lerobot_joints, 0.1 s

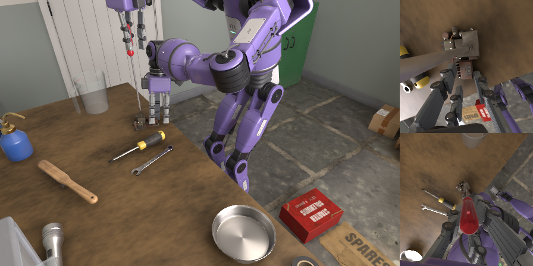R joints 133 49 -96 96 -61 80 136, 520 23 317, 0 0 -100, -92 -40 0, 18. L joints 79 45 -74 116 -122 95 -112, 470 52 27, 19 15 -97, -31 -93 -21, 30. Torso joints 500. Camera 844 865 612, -46 -65 -60, -82 57 0
{"right_j1.pos": 133.2, "right_j2.pos": 48.6, "right_j3.pos": -96.0, "right_j4.pos": 95.8, "right_j5.pos": -61.4, "right_j6.pos": 80.3, "right_j7.pos": 136.0, "right_grip.pos": 14, "left_j1.pos": 78.7, "left_j2.pos": 44.8, "left_j3.pos": -73.6, "left_j4.pos": 115.7, "left_j5.pos": -122.3, "left_j6.pos": 94.6, "left_j7.pos": -112.0, "left_grip.pos": 24, "t1.pos": 500.1}

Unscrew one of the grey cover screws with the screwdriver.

{"right_j1.pos": 133.5, "right_j2.pos": 48.5, "right_j3.pos": -96.3, "right_j4.pos": 95.9, "right_j5.pos": -61.5, "right_j6.pos": 80.2, "right_j7.pos": 138.0, "right_grip.pos": 0, "left_j1.pos": 78.8, "left_j2.pos": 44.7, "left_j3.pos": -73.6, "left_j4.pos": 115.6, "left_j5.pos": -122.3, "left_j6.pos": 94.6, "left_j7.pos": -112.0, "left_grip.pos": 19, "t1.pos": 500.1}
